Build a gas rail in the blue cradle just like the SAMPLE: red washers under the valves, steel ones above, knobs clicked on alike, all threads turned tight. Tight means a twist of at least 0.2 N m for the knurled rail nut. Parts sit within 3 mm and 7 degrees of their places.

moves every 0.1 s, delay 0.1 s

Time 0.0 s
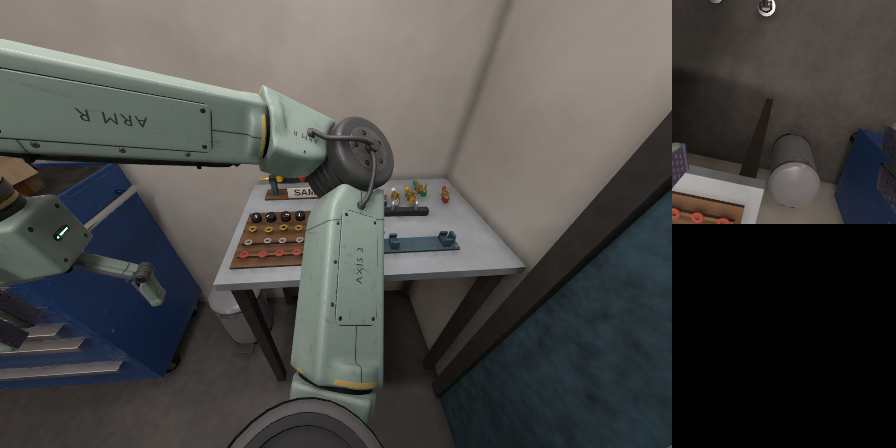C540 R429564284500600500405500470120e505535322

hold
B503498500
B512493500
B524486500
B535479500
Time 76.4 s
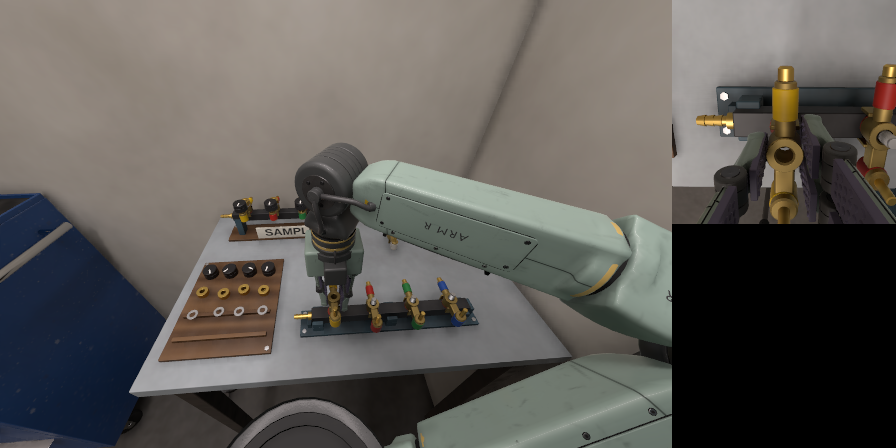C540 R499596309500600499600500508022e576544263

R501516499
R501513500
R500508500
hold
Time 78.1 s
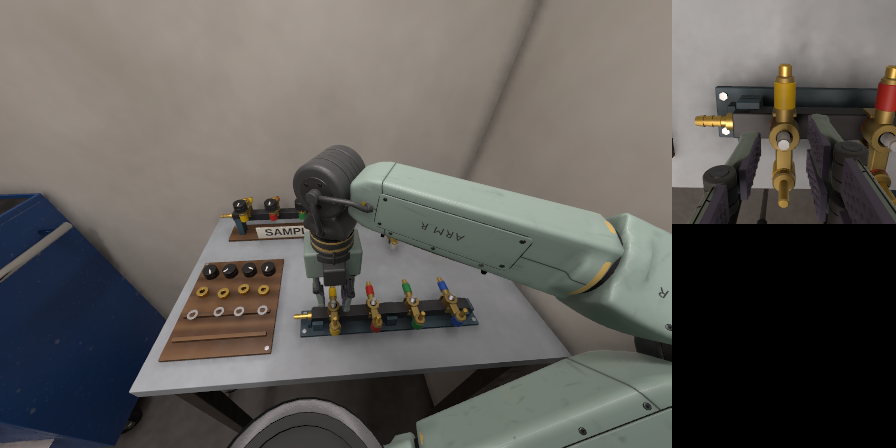C540 R499593309500600500600500509033e576544263

R484497502500489500500
R479504503500487500500
R477508503500485500500
R478508503500483500500
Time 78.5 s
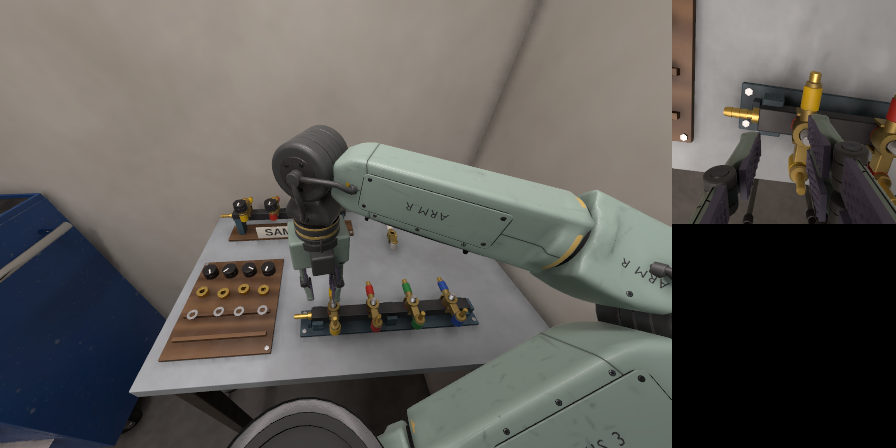C540 R491591310501600500597499526031e572543275

R480508502500481500500
R481508502500481501500
R481507502500481501500
R481507502500482500500
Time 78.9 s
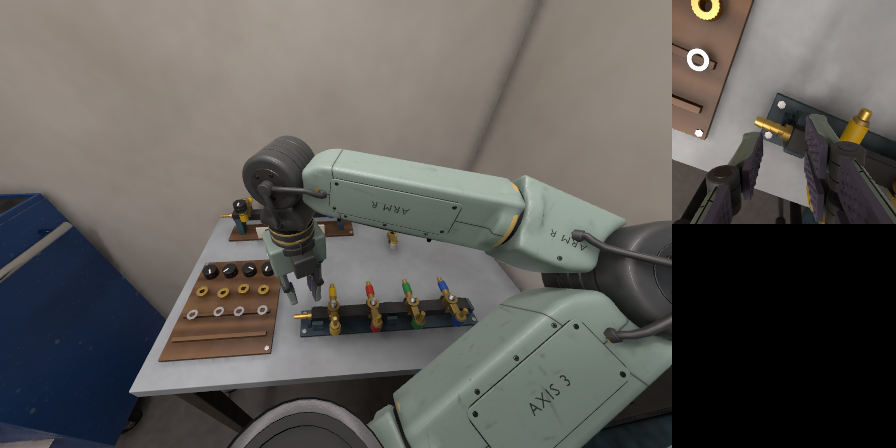C540 R483594311500600500586500552030e567545286

R481507502500482500500
R481507502500481501500
R481507503501481501500
R481507503501481500500
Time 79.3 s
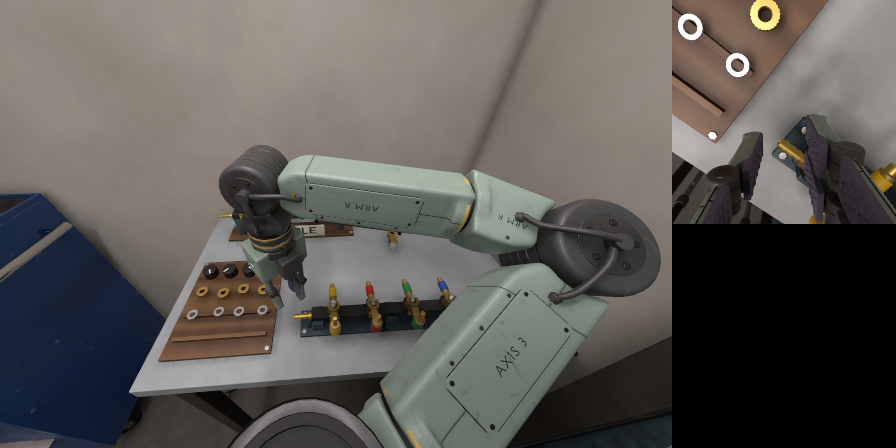C540 R475597312500600500568500573030e562548296

R480507502500481500500
R481507502500482500500
R481508502500482501500
R481509502500481501500
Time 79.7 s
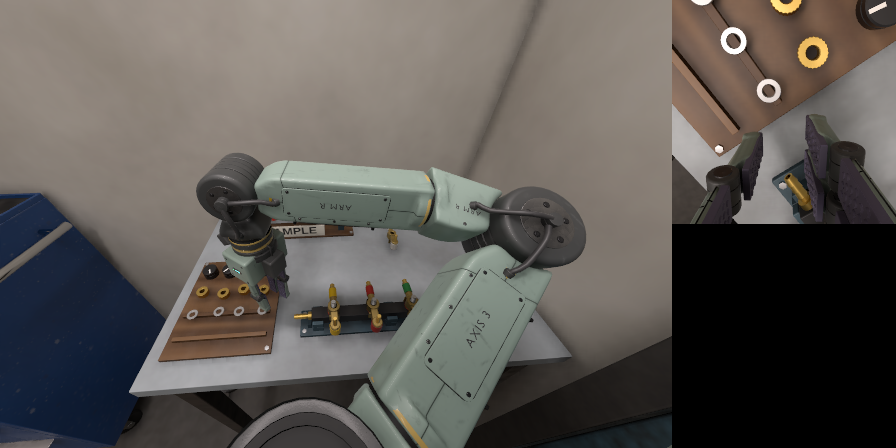C540 R466600313501600500545500589030e554550306

R485511502500485500500
R490514502500491500500
R495511500
R498506500
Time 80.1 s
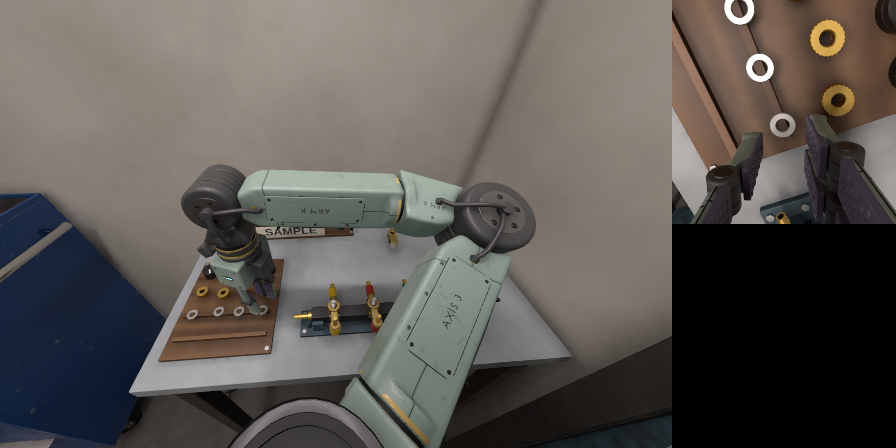C540 R460605314500600500528500596030e550553311

hold
hold
hold
R500503500501494500500
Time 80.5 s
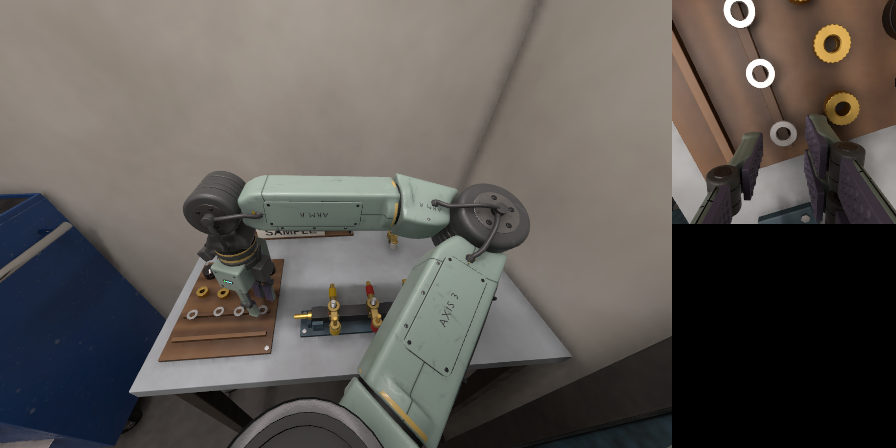C540 R460606314500600500528500596030e550553311

R500506499501489500500
R500508499500488500500
R500508500500489500500
R500509500
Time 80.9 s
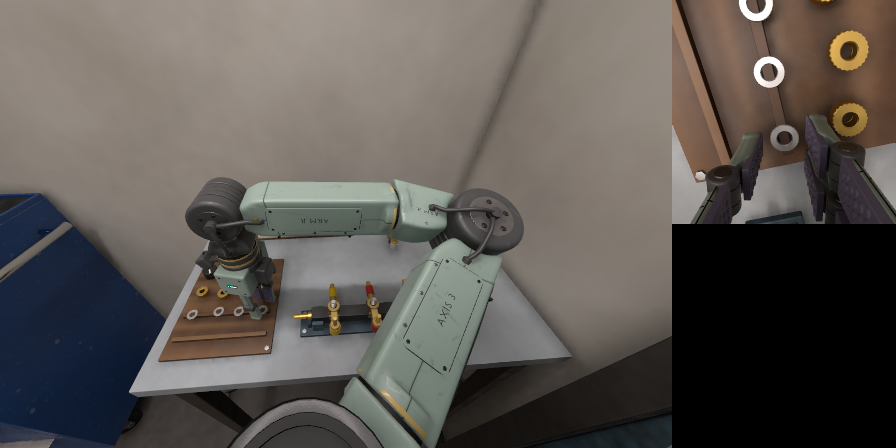C540 R460609314500600500512500599030e550557313

R500509500500498500500
hold
R500501500
R500500500500500501489
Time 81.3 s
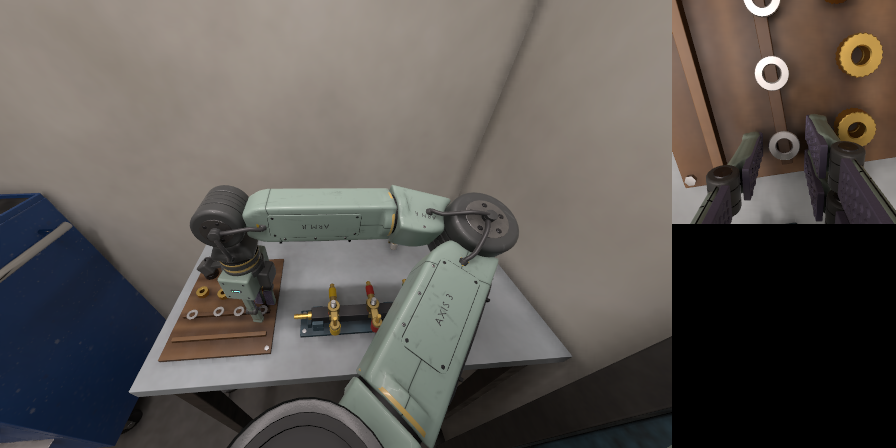C540 R460612314500600500510500599030e550558313

hold
R500500500500500500500
hold
hold
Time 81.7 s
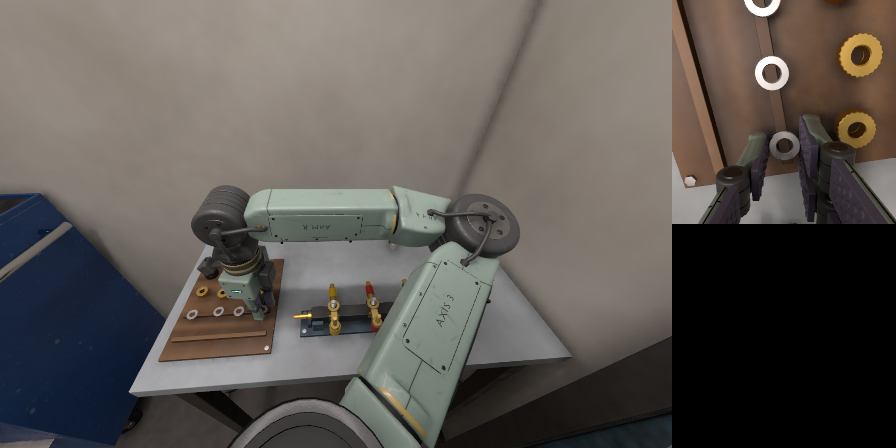C540 R460612314500600500510500600021e551558313

hold
R501491500
R503482500
R514476498500499500500
R525475497500497500500
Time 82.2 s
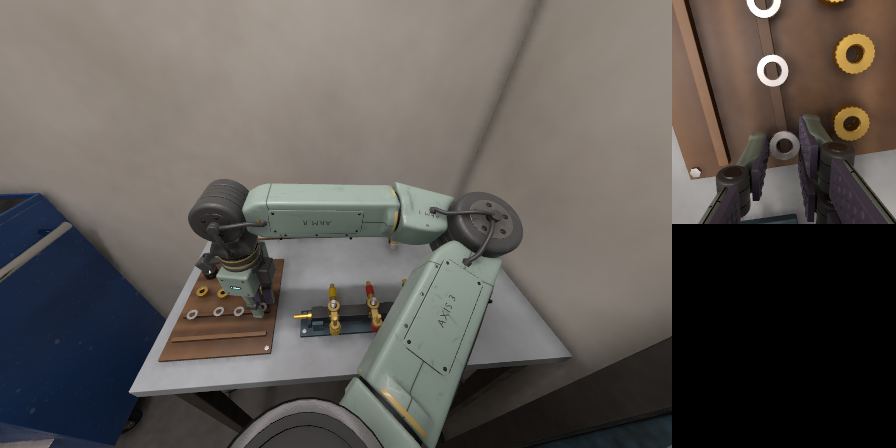C540 R461607314500600501510499600021e553556310

R536477496500495500500
R543479495500493500500e534498460
R547480494500493499500e537489448
R546481494499494499500e531489447
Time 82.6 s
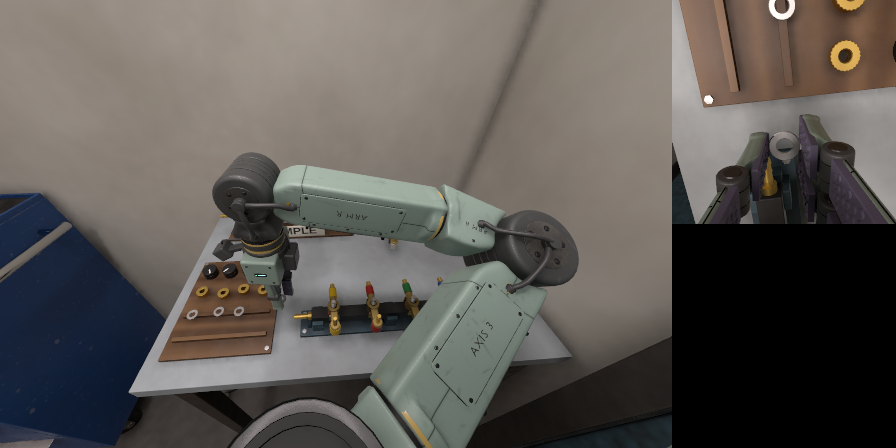C540 R478597312499600501502499600021e567555294

R542482494499494499500e525490448
R538485495499495499500e520494454
R528492496500497499500e513495464
R518500498500498500500e508494472
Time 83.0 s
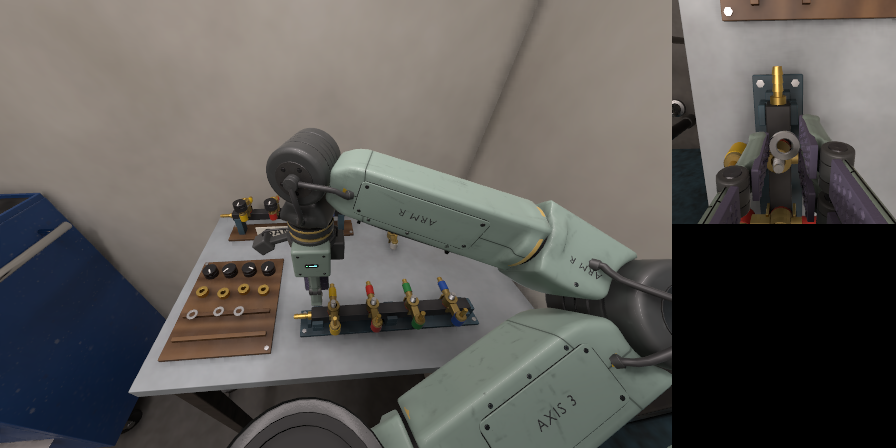C540 R493590310499600501495499600021e575553278

R509509499e504497484
R504513500
R501510500
hold
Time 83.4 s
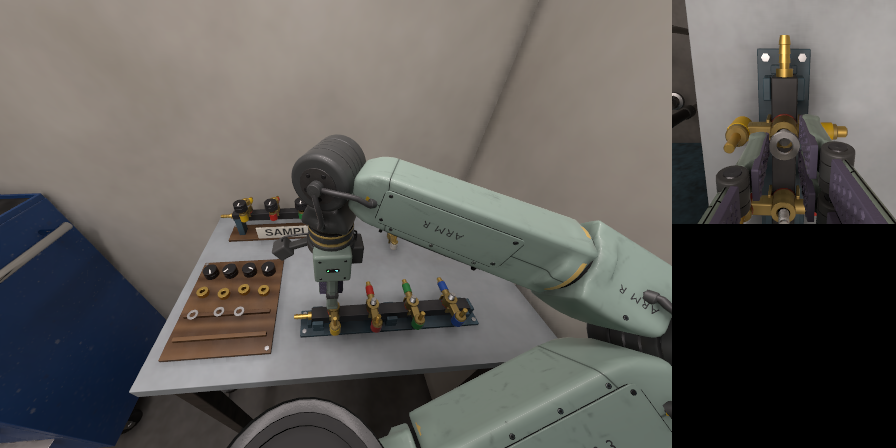C540 R499593309499600500493500600021e578554270

hold
hold
R502503500
R503507500
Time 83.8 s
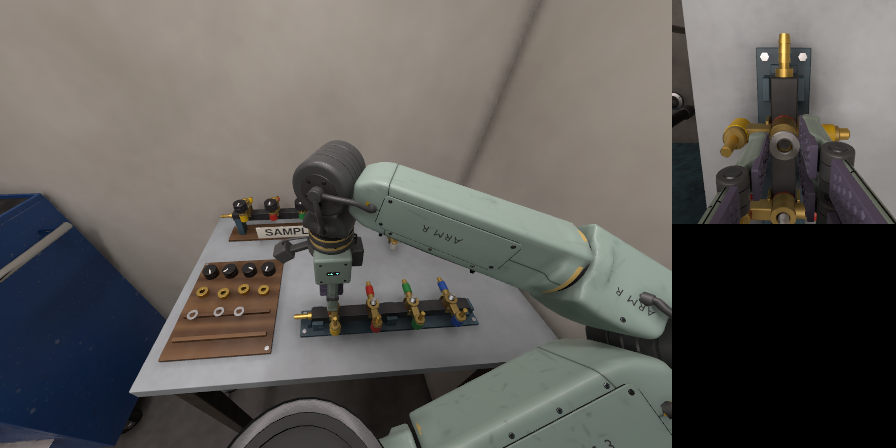C540 R499594309499600501493499600021e578554269

R502510500
R500510500
R500507500
hold
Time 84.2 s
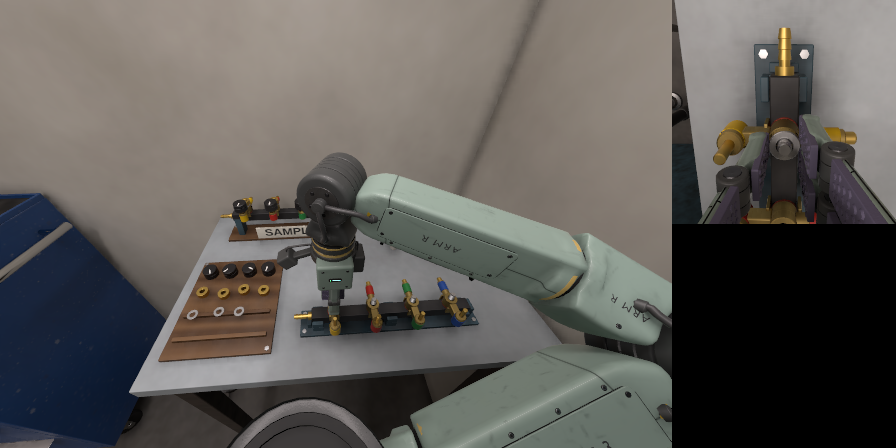C540 R499598309499600500493499600021e579556269

hold
hold
R500500500500500500511
hold
hold
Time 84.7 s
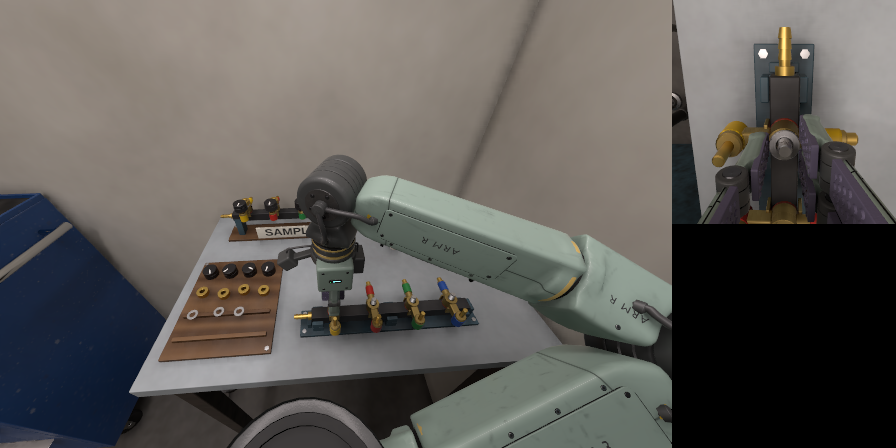C540 R499598309499600501493499600023e579556269

hold
hold
hold
R500495500
R500486500
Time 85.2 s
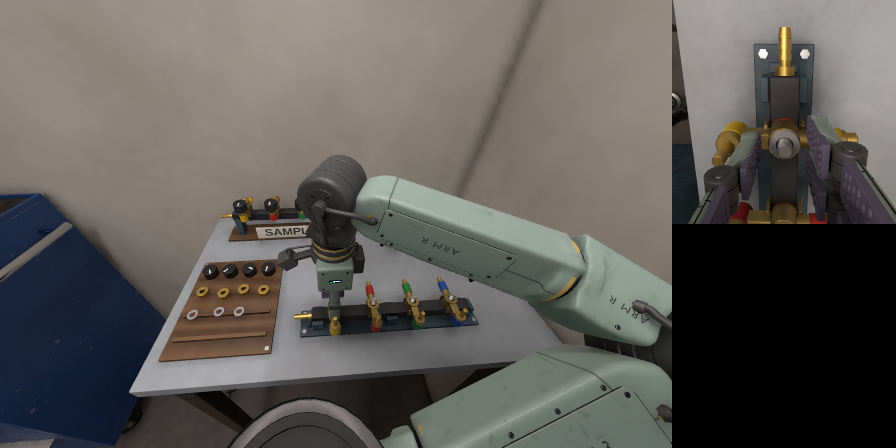C540 R499598309499600500493499600032e579556269

R498481500
R493479501
R484486502
R474497502
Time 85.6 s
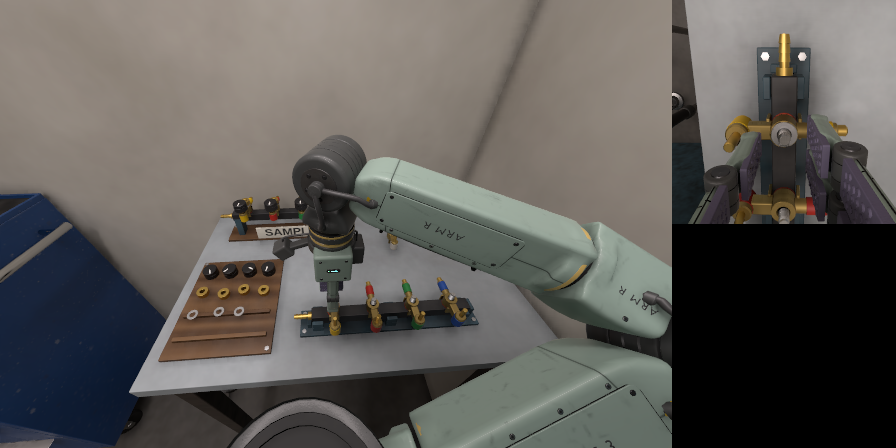C540 R497590309499600501493499600032e576550272

R464507503
R456512504
R452514504500500500500e469490548
R451514504e465504557
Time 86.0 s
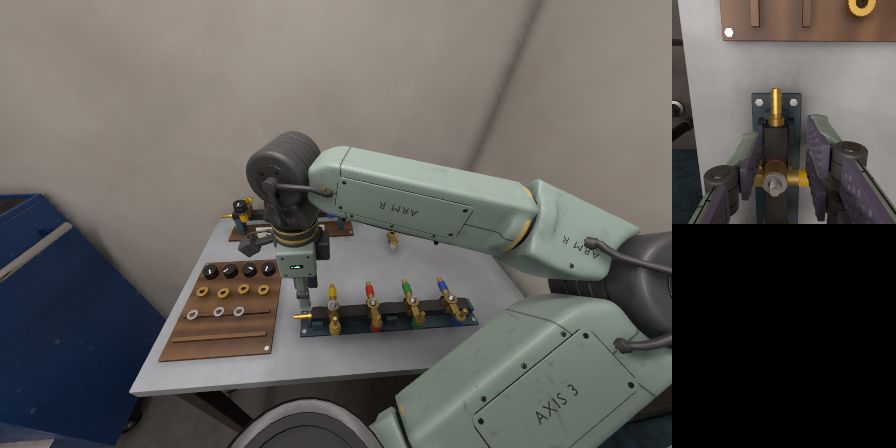C540 R483592310500600500493500600032e569544283

R451514504e461510557
R451514504e458514554
R452514503500500500500e456509546
R457514504
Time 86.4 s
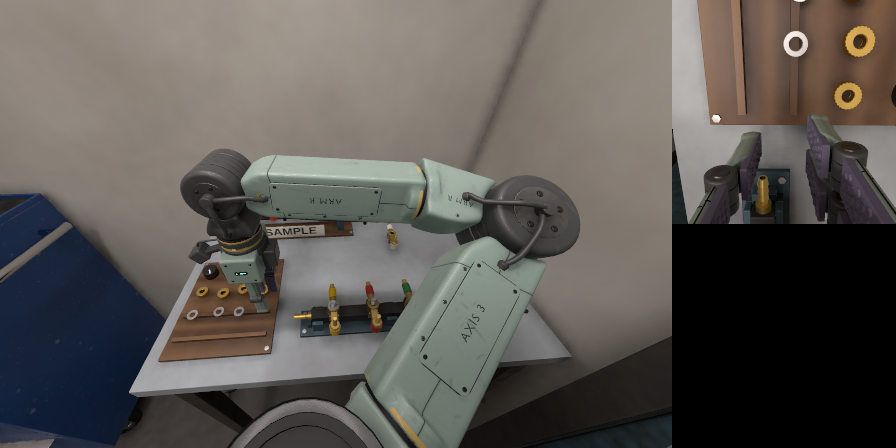C540 R460599312500600500493500600032e547547311

R467515503
R480516502
R492512501
R498506500
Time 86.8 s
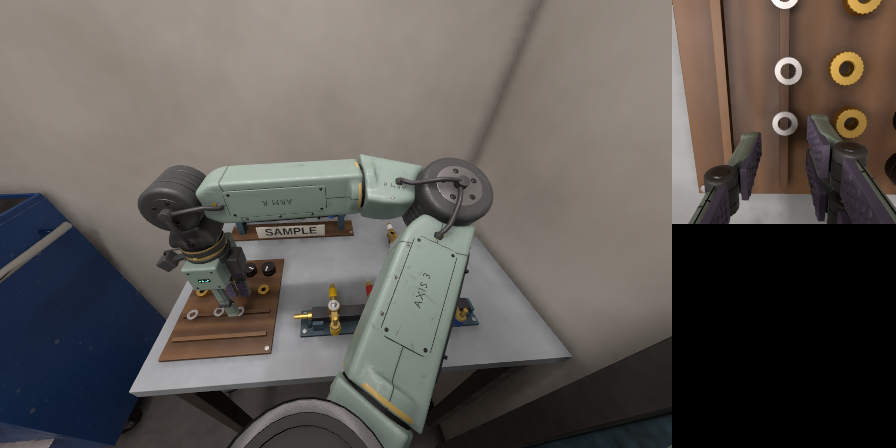C540 R448605313501600500493500600032e537547317

hold
hold
hold
R500507500
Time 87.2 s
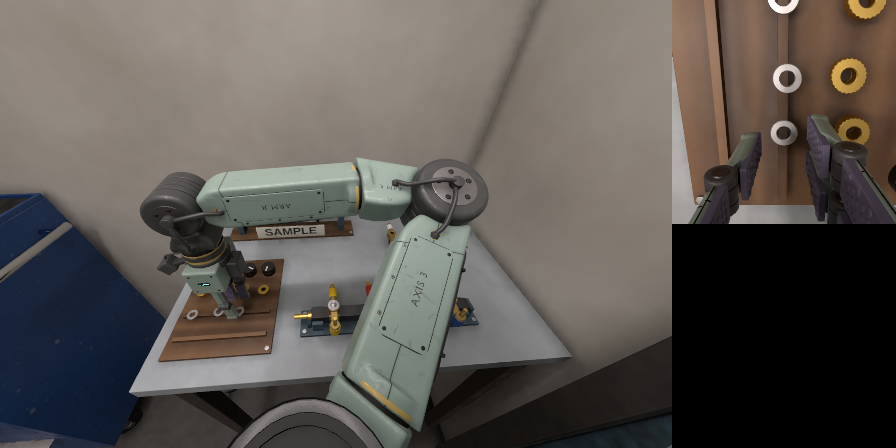C540 R448606313500600500493500600032e538547317

R500513500500500501500
R499514500
R500511500
R500506500
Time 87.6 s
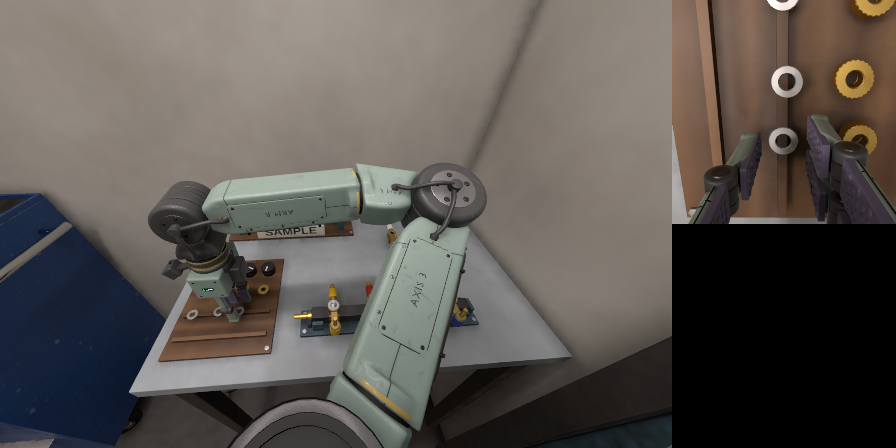C540 R447611313500600500493500600032e538549318

hold
hold
R500500500500500500487
hold
hold
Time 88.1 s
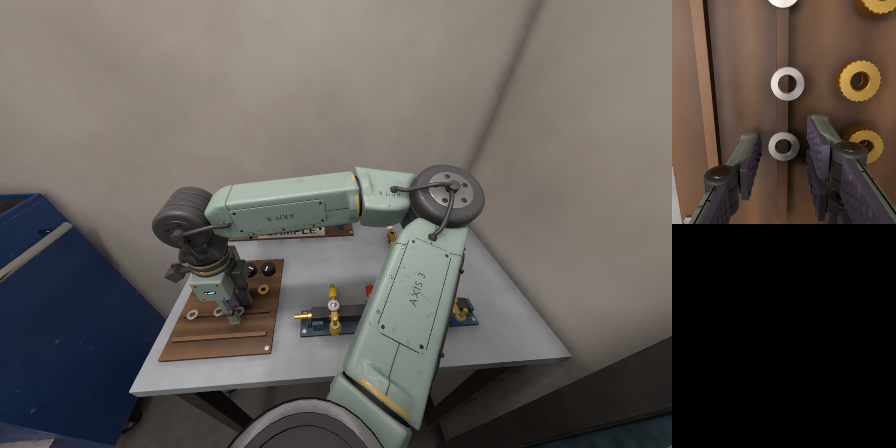C540 R447612313500600500493500600030e538550318

hold
hold
hold
R501490500
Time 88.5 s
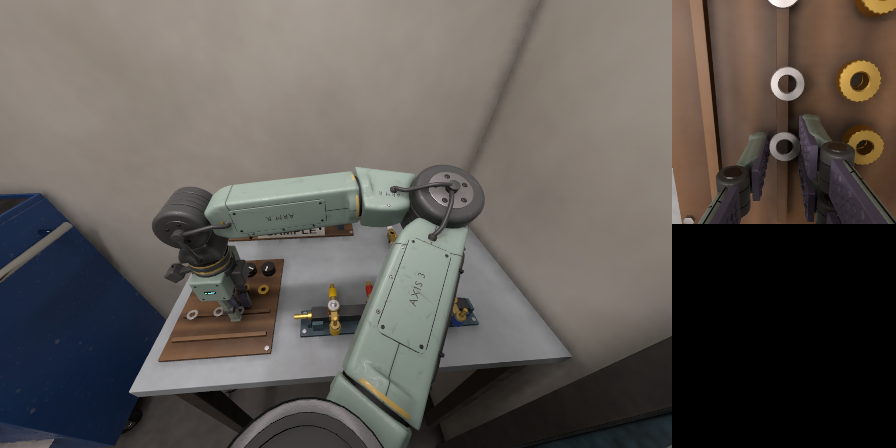C540 R447612313500600500493500600020e538550318

R504481500
R515477500
R529478499
R541480498
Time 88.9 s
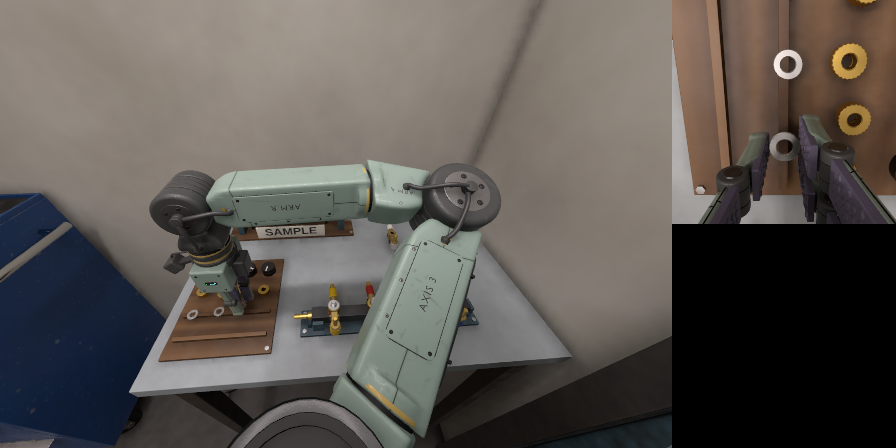C540 R454603313499600500493500600020e545548313

R548483498
R551486498
R552486498
R551485498e537508455
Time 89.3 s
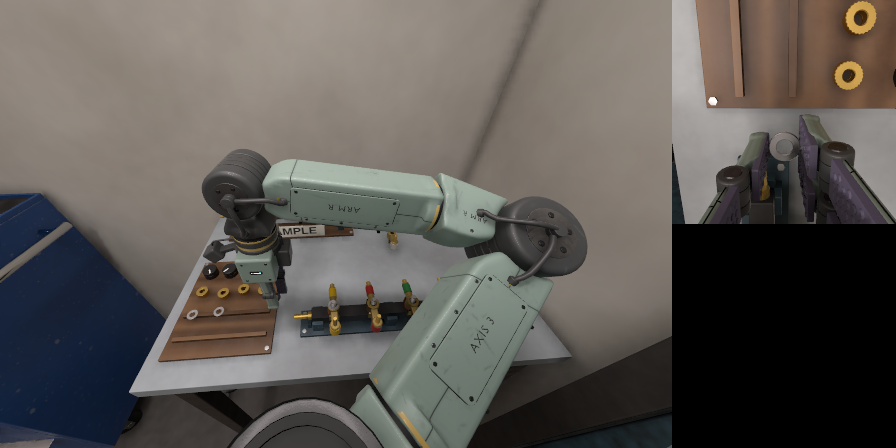C540 R475596312499600501493499600020e563554298

R550485498e533498447
R548487498e527491443
R546488499e521495448
R540492499e515496453
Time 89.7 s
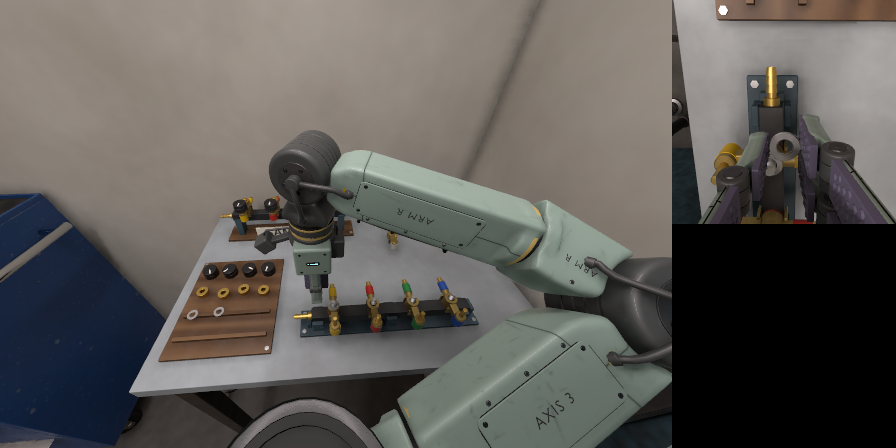C540 R494591311499600500493500600020e574553280

R534497499e511498460
R536499499e508496458
R539499499e507499458
R533501499e504498464
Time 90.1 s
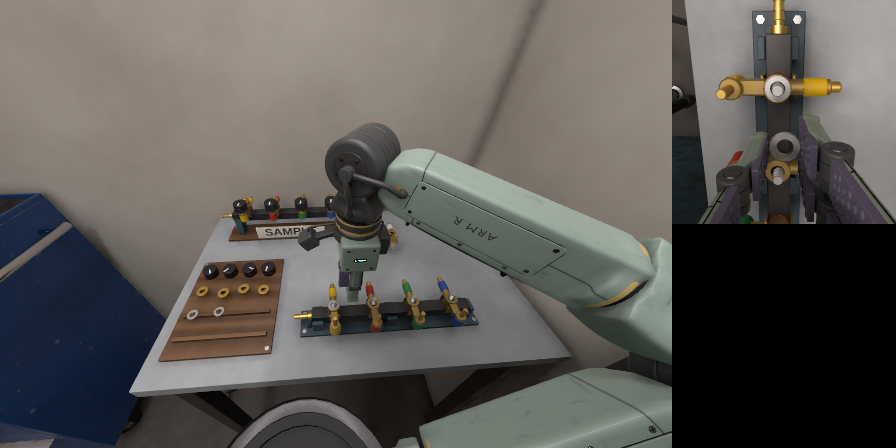C540 R512589311499600500493500600020e580553256

R521504499e500495474
R510510500e500497485
R504514500e501503494
R501511500
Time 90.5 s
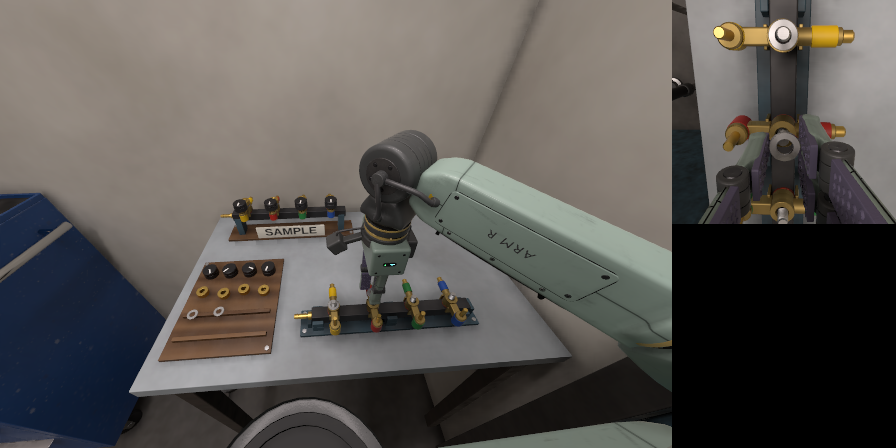C540 R518593311499600500493500600020e581552248

hold
hold
hold
R502503499
R503506499
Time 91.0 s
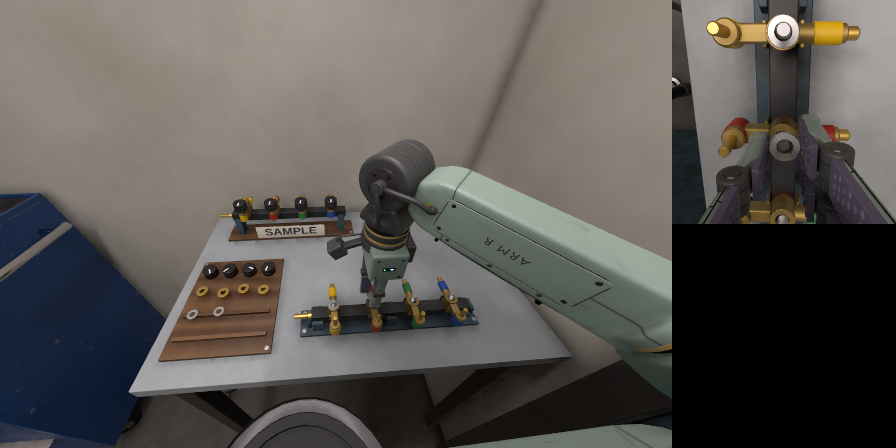C540 R518594311500600500493500600020e581553248

R502509499
R501510500
R500506500
R500502500
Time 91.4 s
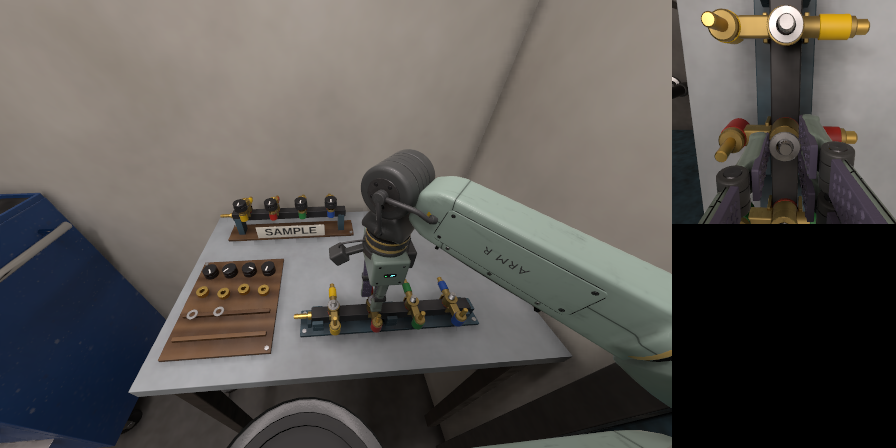C540 R519598310500600500493500600020e582555247

hold
hold
R500500500500500500512
hold
hold
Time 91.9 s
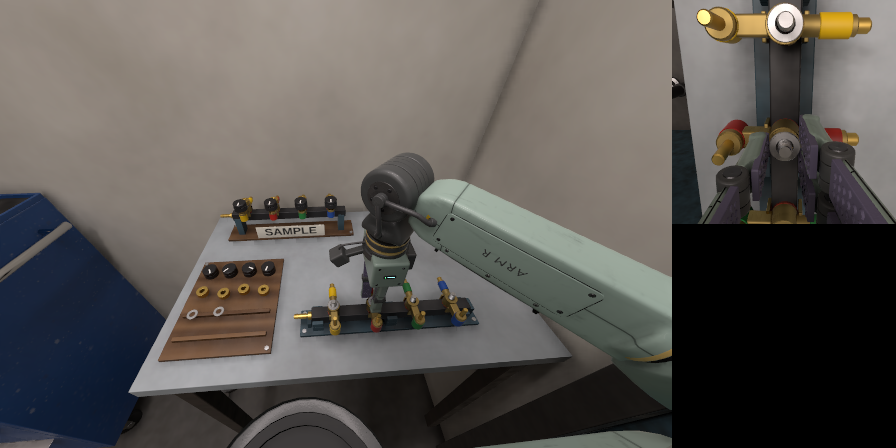C540 R519598310500600500493500600026e582555248

hold
hold
hold
R500495500
R500486500
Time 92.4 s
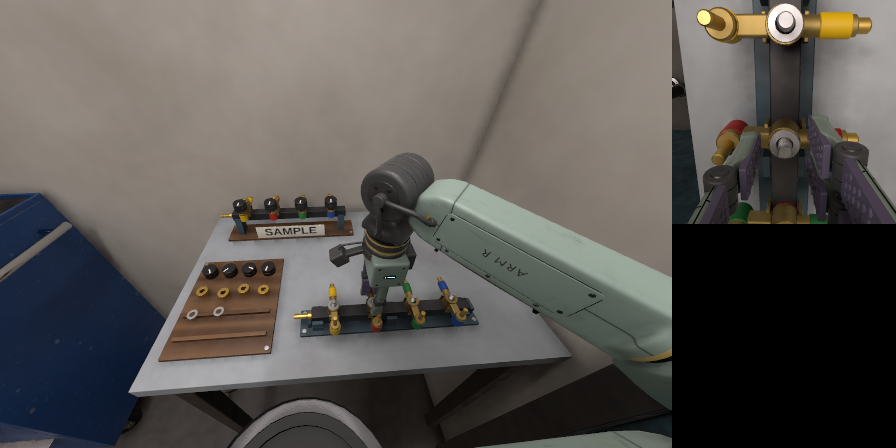C540 R519597310500600500493500600033e582555248

R494480500
R485479501
R472486501500500500497
R459494501
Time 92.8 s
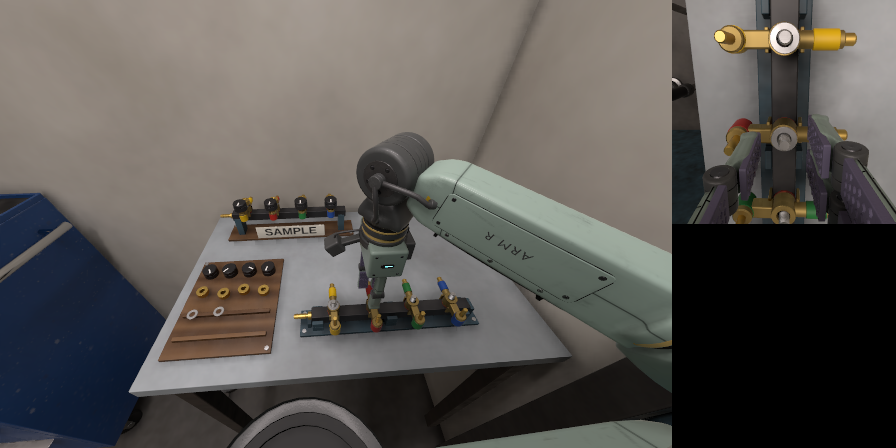C540 R515590310500600500493500600032e579548252

R451501502e487486545
R449505502e484490552
R449508502e481496557
R448509501e478502561
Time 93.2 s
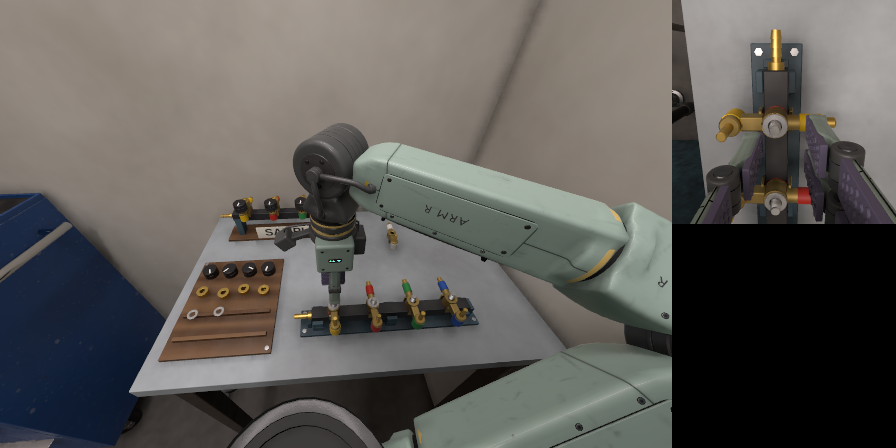C540 R494590311500600500493500600029e572543274

R449511501e472505561
R449512502e467508560
R448511502e461511560
R449511502e457508553
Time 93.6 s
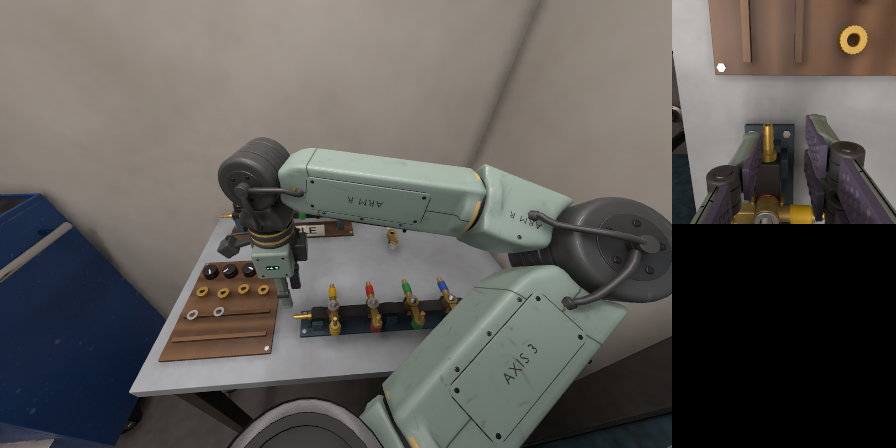C540 R472595312500600500493500600029e558545300

R448511502e454501544
R449511502e452507541
R451511502500500500500e452507536
R456511502
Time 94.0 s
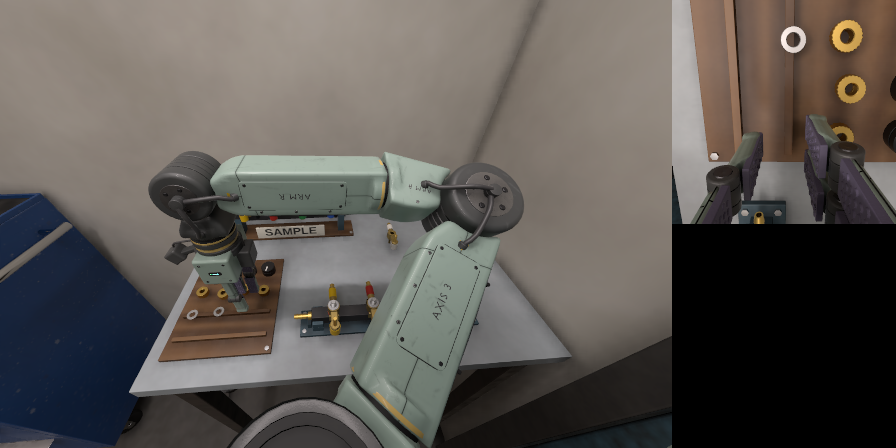C540 R452599312500600500493500600029e542547315

R465512501
R480515501
R491513501
R498506501
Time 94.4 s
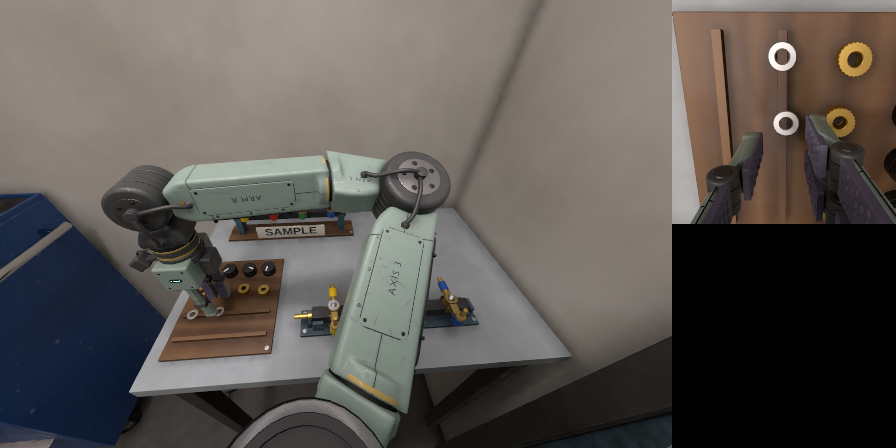C540 R437605313501600500493500600030e526547323

hold
hold
R500500500
R500504500
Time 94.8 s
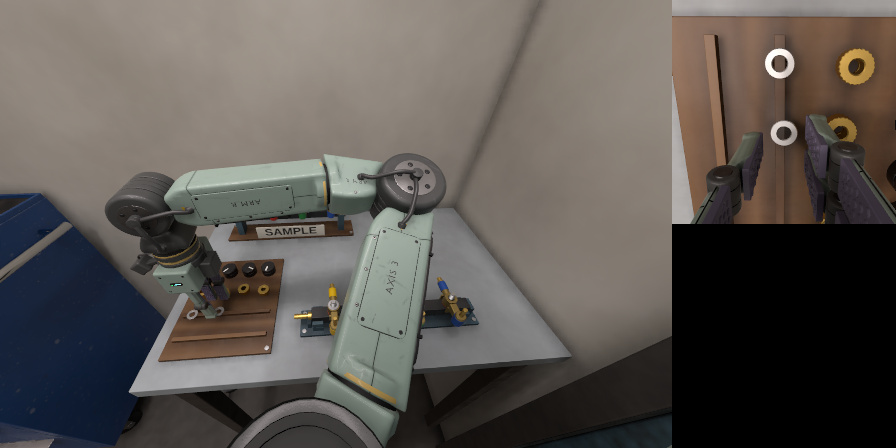C540 R437606313500600500493500600029e526547323

R500510500500500501500
R500513500
R500512500
R500509500
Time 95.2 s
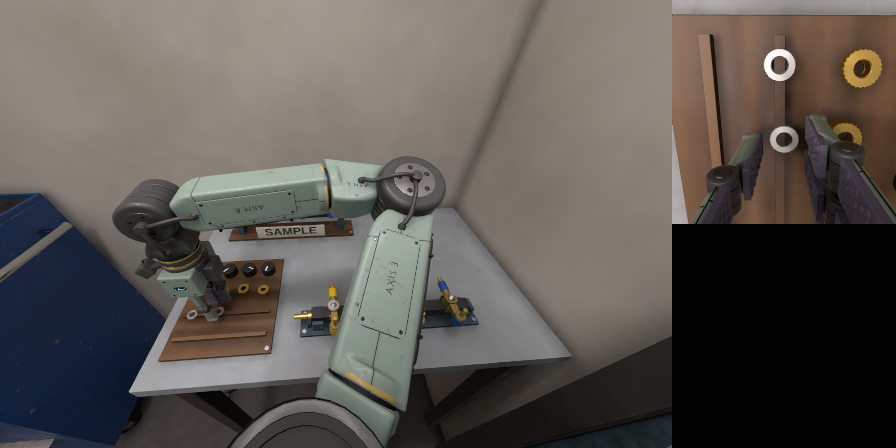C540 R437610313499600500493500600029e527550324

hold
R500501500
R500500500500500500489
hold
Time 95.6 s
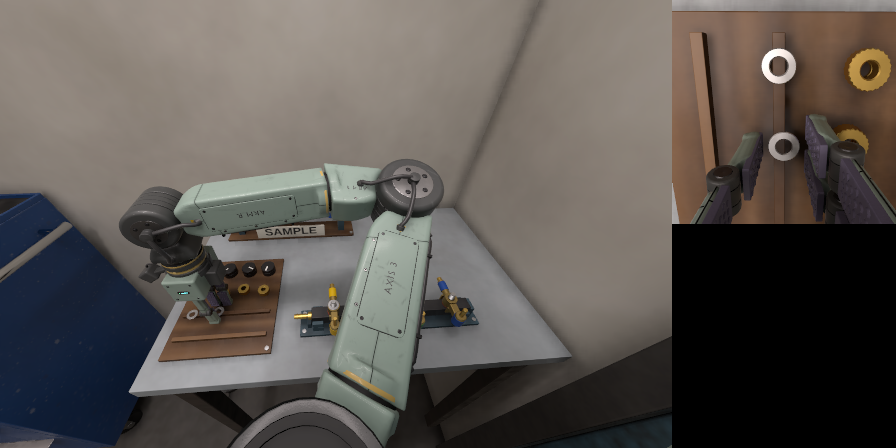C540 R437612313499600500493500600029e527550324

hold
hold
hold
hold
R501490500
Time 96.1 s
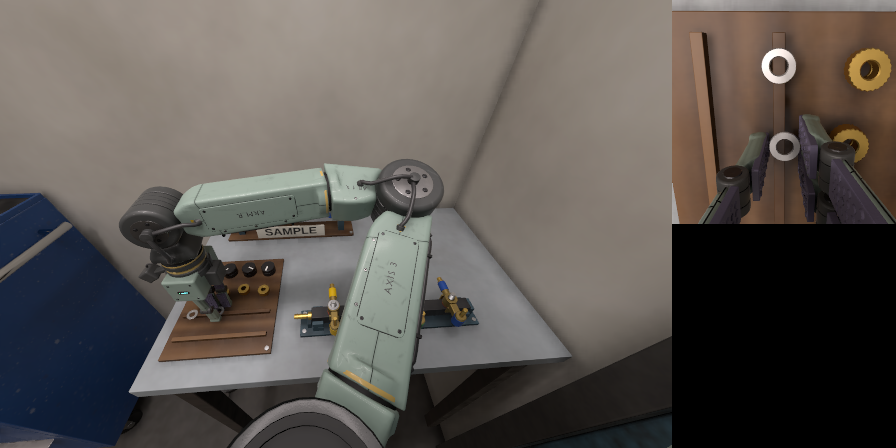C540 R437612313499600500493500600020e527550324

R505480500
R517477500
R531480500
R543483499
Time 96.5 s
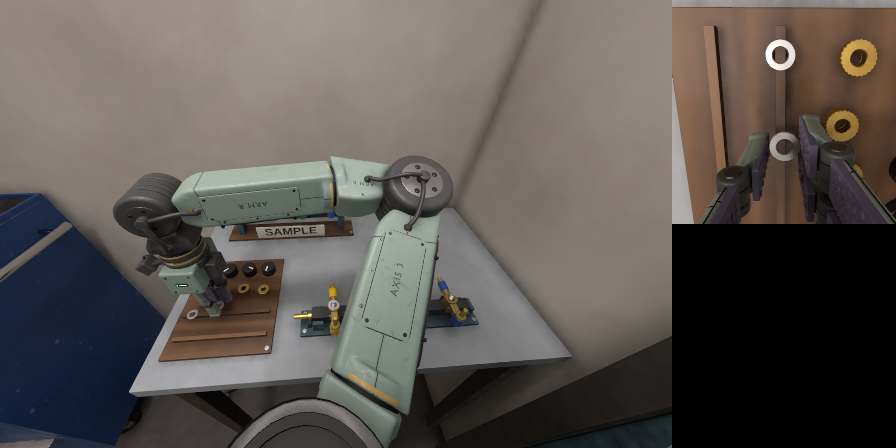C540 R442604313499600500493500600020e534548320

R551486499
R553488499
R554488500
R554488500
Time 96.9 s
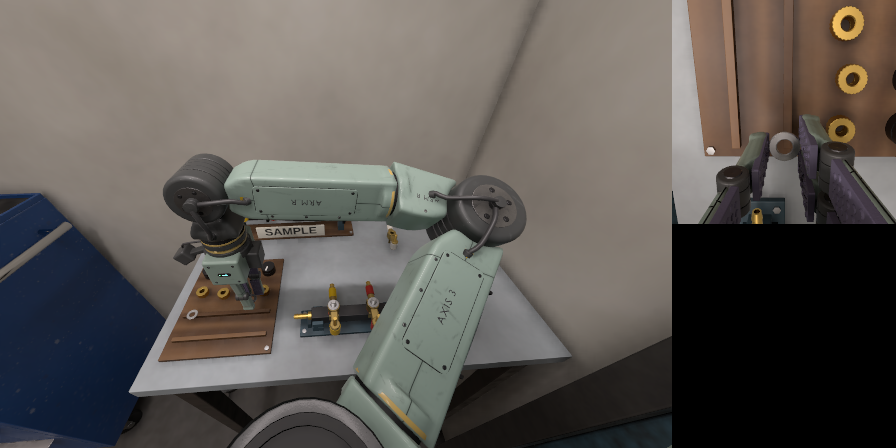C540 R463598313499600500493500600020e555553306

R555488499e543505452
R556489499e540494440
R554490499e534493438
R554492500e528495437
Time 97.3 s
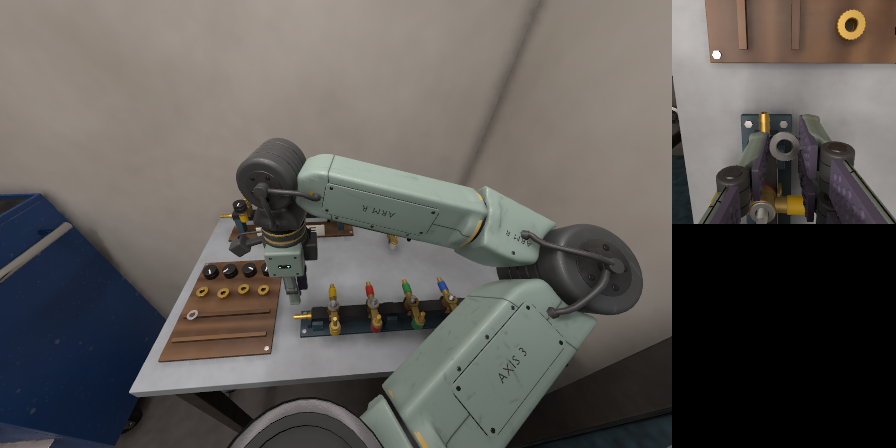C540 R487593312499600500493500600020e573554283

R555493500e522495436
R555494499e516497438
R555494499e510497441
R554496500e504495446
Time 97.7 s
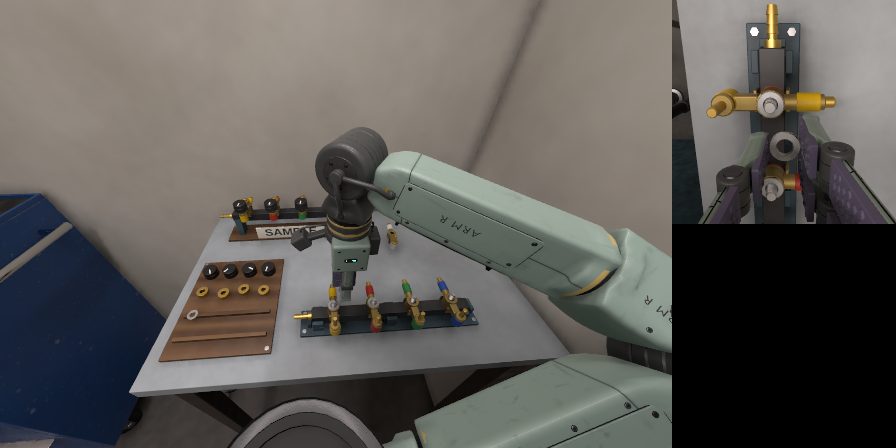C540 R510590312499600500493500600020e580553256

R555498500e502497450
R549500500e501501460
R543504500e497497467
R529511500e498500478
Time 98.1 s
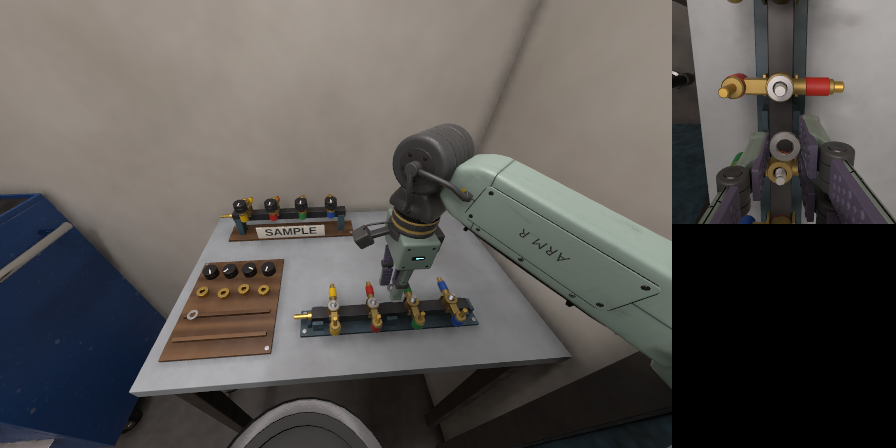C540 R532590312498600500493500600020e580552238

R515514500e501505489
R504511501e502505497
hold
hold
